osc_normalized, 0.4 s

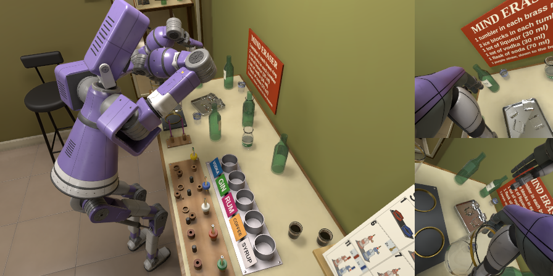R 377 -2 204, 3 -27 -96, 99 13 -1, 76, tips 15 -2 125, 21 88 125, 4 89 126, -12 84 121. L 580 39 278, 0 0 -100, -100 0 0, 96, tips 15 12 123, 21 -106 124, 4 -106 125, -13 -107 122. Base. Camera -255 -922 956, 49 54 -69, 71 -70 -4

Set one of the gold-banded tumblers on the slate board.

[0.076, 0.293, -0.389, 0.000, 0.000, 0.000, -0.25, 0.006, -0.005, 0.000, 0.000, 0.000, 0.000, 0.000, 0.000, 0.000, 0.000, 0.000, 0.000, 0.000, 0.000, 0.000, 0.000, 0.000, 0.000, -1.00, 0.000, 0.000, 0.000, 0.000, 0.000, 0.000, 0.000, 0.000, 0.000, 0.000, 0.000, 0.000, 0.000, 0.000, 0.000]
